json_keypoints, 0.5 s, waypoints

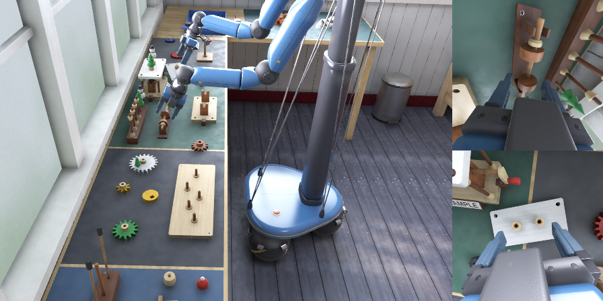R 605 -348 904, 42 12 -90, 29 -96 0, 94. L 626 171 881, 41 -20 -89, 91 0 42, 60. Base. Camera 398 1642 1774, -2 -80 -59, -100 0 3
{"right": {"points": [554.9, -362.7, 1011.9, 589.0, -293.1, 903.9, 621.8, -402.3, 904.2]}, "left": {"points": [577.3, 194.7, 987.7, 662.7, 170.8, 897.5, 590.0, 170.7, 864.2]}, "base": [0.0, 0.0, 0.000]}

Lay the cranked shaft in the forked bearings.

{"right": {"points": [554.6, -362.4, 1012.1, 588.7, -292.8, 904.1, 621.6, -402.0, 904.4]}, "left": {"points": [582.7, 190.9, 974.6, 650.3, 167.2, 876.2, 614.0, 167.2, 859.4]}, "base": [0.0, -0.1, 0.000]}
